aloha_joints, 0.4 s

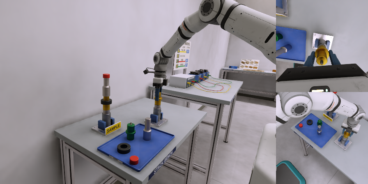R joints 22 55 73 0 53 -41, 675 -247 155, -1 1 -100, 33 -94 -1, 47. Torso joints 555. Base. Camera 170 548 417, 62 -75 -24, -76 -65 5
[0.383, 0.959, 1.269, 0.005, 0.927, -0.722, 0.43, 0.555, 0.000, 0.000, 0.000]

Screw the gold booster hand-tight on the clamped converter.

[0.379, 0.960, 1.268, -0.005, 0.927, 0.196, 0.34, 0.555, 0.000, 0.000, 0.000]
